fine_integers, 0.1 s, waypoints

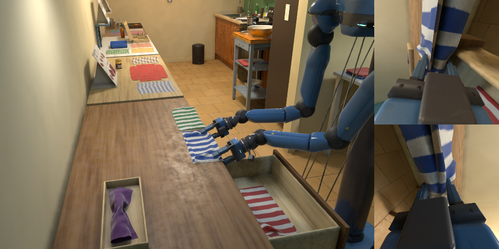R 604 -313 788, 92 0 -40, 40 0 92, 45. L 605 -67 788, 92 0 -40, -40 0 -92, 46. Base. Camera 972 1114 1540, -17 -89 -42, -98 20 -2
60354,-31303,78787,15075,15066,9813,4514,60481,-6738,78788,-15047,15064,-9793,4571,0,0,0

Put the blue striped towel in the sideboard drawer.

58994,-31282,78670,15134,15115,9796,4481,58964,-6683,78538,-15097,15093,-9760,4509,2,-15,0
